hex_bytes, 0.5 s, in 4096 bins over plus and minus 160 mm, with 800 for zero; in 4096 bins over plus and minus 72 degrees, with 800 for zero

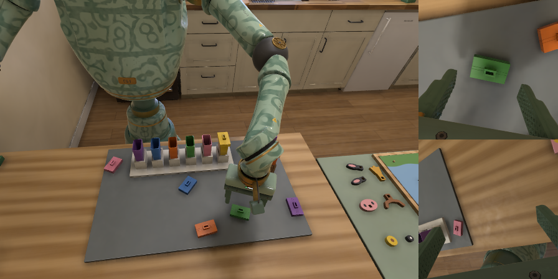R -535 381 416, 38 88 -29, -92 39 -1, 110. L 112 554 312, 0 100 1, -97 0 25, 74. Base. Camera 626, 3 72 70, 100 -4 0

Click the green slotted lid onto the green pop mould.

80080080080080080000080580C89180080080054A800800800
